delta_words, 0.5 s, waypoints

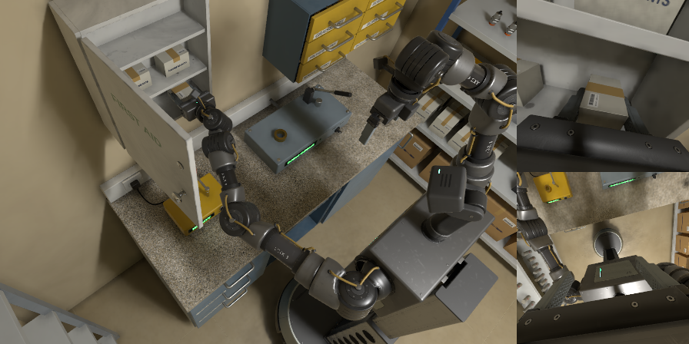R 355 678 530, 0 100 0, 76 0 65, 110. L -180 964 856, -63 20 75, 76 0 65, 59. Camera 1445, 7 87 50, 100 -9 0

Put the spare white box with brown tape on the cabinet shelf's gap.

R near 1 L left 2 down 5 away 2 open 11
